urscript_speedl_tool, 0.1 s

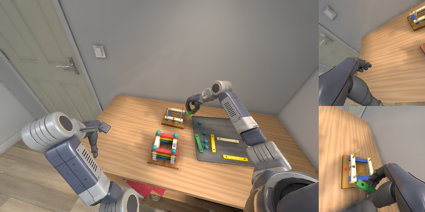R 195 494 549, 1 100 0, -63 1 77, 13, tips 15 33 124, 24 61 125, 7 61 125, -10 43 56, -22 42 51. L -243 422 289, 0 100 0, 13 0 -99, 96, tips 15 12 123, 21 -106 124, 4 -106 125, -13 -107 122, -28 -104 102. Base. Camera 626, 0 64 77, 100 0 0

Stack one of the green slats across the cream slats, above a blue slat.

speedl(in_tool([0.068, 0.161, -0.042, -0.01, 0.03, -0.70]), a=5) # right
rq_move(254) # right
set_thumb([0.000, 0.000, 0.000]) # right
set_index([0.000, 0.000, 0.000]) # right
set_middle([0.000, 0.000, 0.000]) # right
set_ring([0.000, 0.000, 0.000]) # right
set_little([0.000, 0.000, 0.000]) # right
speedl(in_tool([0.000, 0.000, 0.000, 0.00, 0.00, 0.00]), a=5) # left
rq_move(0) # left
set_thumb([0.000, 0.000, 0.000]) # left
set_index([0.000, 0.000, 0.000]) # left
set_middle([0.000, 0.000, 0.000]) # left
set_ring([0.000, 0.000, 0.000]) # left
set_little([0.000, 0.000, 0.000]) # left
set_base([0.000, 0.000, 0.00])
